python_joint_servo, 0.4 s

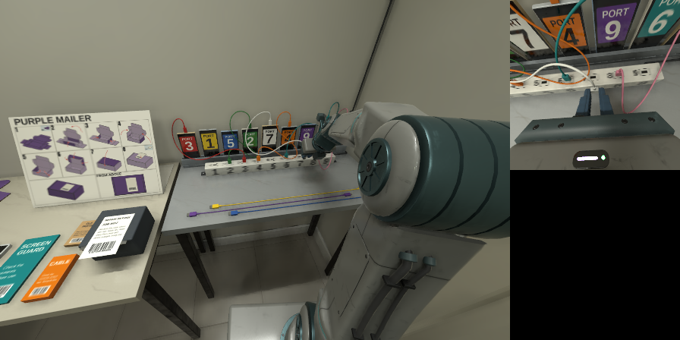R joints 14 4 0 109 26 32 -39, 589 -83 86, 62 8 -78, 11 -99 -1, 14. Torso joints 220. Head -2 38. Camera 10 147 464, 79 -3 -61, -3 -100 0
arm.servo_j([0.248, 0.078, -0.006, 1.905, 0.460, 0.563, -0.680])
arm.gripper.move(0.014)
torso.move(0.220)
head.move(-0.033, 0.661)

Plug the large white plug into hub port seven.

arm.servo_j([0.232, 0.146, 0.005, 1.845, 0.463, 0.528, -0.673])
arm.gripper.move(0.000)
